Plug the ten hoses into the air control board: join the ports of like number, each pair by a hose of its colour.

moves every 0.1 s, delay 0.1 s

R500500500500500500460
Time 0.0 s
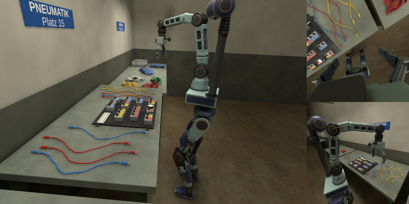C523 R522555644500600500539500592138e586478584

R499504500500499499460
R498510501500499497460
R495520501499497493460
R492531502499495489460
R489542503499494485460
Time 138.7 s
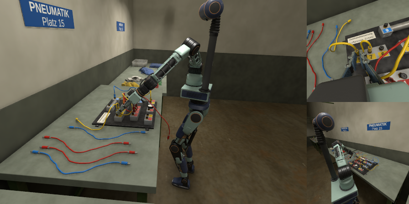C523 R453624500430571502506503600012e564521531

hold
hold
hold
hold
hold
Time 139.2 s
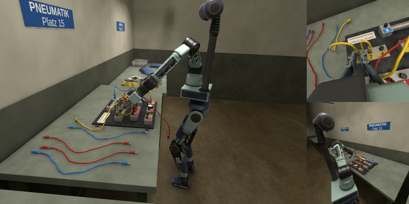C523 R453624500430571502506503600012e564521531

hold
hold
hold
R500496501500501501516
hold
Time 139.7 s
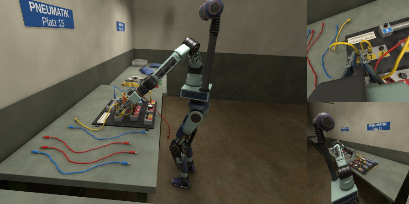C523 R453624500430571502506503600012e564521531

hold
hold
hold
hold
R501499500
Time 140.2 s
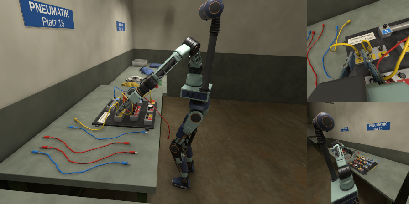C523 R453622500429571503507503600028e565521531

R504495500
R508489500501499500500
R513478500504496498500
R515468501507493495500
R511461503511488493500
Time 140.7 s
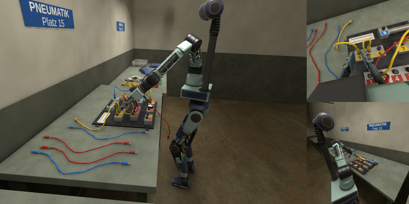C523 R458615499431572503502499600027e567516534

R507458506515483491500
R501456509517480489500
R495458513518478488500
R489460519518475488500
R486466523516475489500
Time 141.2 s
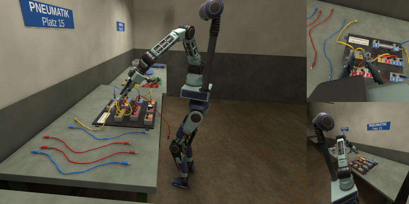C523 R459593505444583503465473590028e558500554

R484474528515475490500
R482482533514473491500
R480491538514473493500
R478496542514472494500
R479500542513472495500
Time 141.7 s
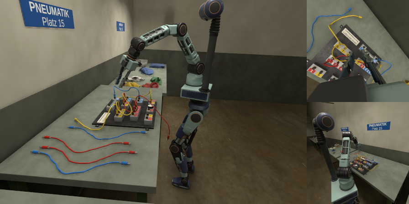C523 R450582523457590503424462553028e548496571

R477500543513471496500
R478500543513471497500
R478502544513471497500
R479503543512471499500
R479503543512471500500
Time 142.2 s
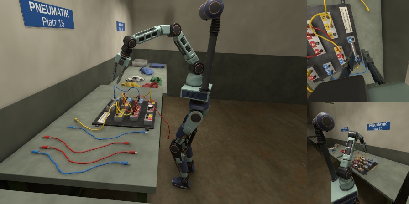C523 R438582547463593504407463496028e540497584

R480502543513472501500
R479503543513472502500
R479504543514471503500
R480503543514471503500
R480503543514472504500
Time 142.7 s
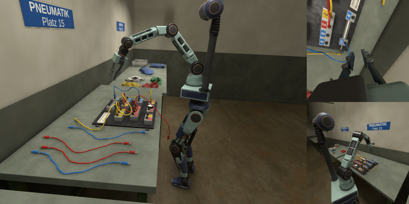C523 R428584571458591505426469441028e536498597

R480503543515473504500
R480503542516473504500
R480503541516474505500
R482504537515477505500
R485502532513481504500
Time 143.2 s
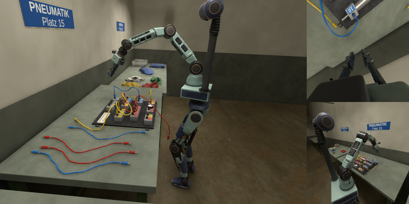C523 R417586594449586507467488406028e534500610

R490501522510486502500
R494501514506491502500
R497501506503496501500
R499500502
hold
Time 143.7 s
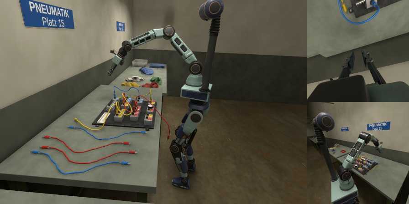C523 R414587603445583508486500401028e534502616

hold
B499499500
B491496500
B478490500
B464484500
B457481500
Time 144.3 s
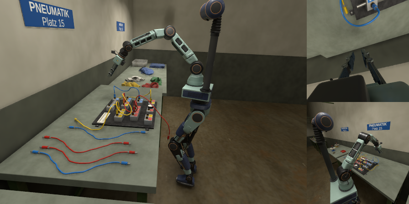C523 R420587603445583509485501401028e543502616

B459482500
B469486500
B483492500
hold
hold
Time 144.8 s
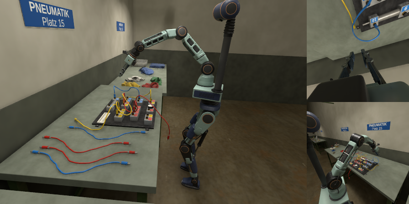C523 R439586604444583509485500401028e559502616

hold
hold
hold
hold
R500501501
R500504505
